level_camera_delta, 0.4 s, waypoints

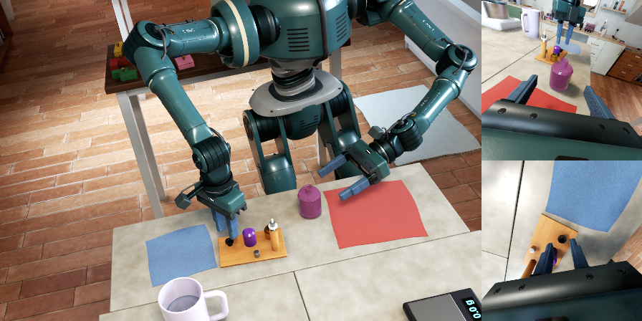R -146 848 881, 1 100 -1, -71 1 70, 31. L 108 842 995, -89 29 -36, -37 2 93, 90. Base. Camera 904, -8 60 80, 99 13 0

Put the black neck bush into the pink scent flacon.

R500501500500500500500 L487513493502495505500 B500500500
